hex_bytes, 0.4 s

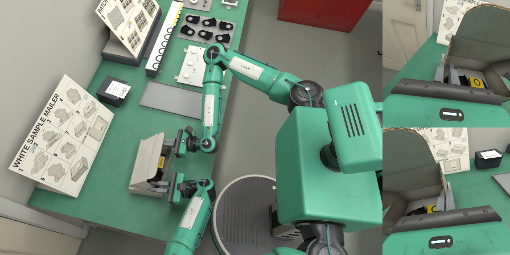R -103 1037 472, -95 28 16, 17 3 98, 2. L -122 1034 282, -95 28 14, 15 -1 99, 12. Base. Camera 1143, 2 88 47, 100 -2 0

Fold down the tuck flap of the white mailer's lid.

800800800800800800FF284D76D65B7997A28B0DA5800800800
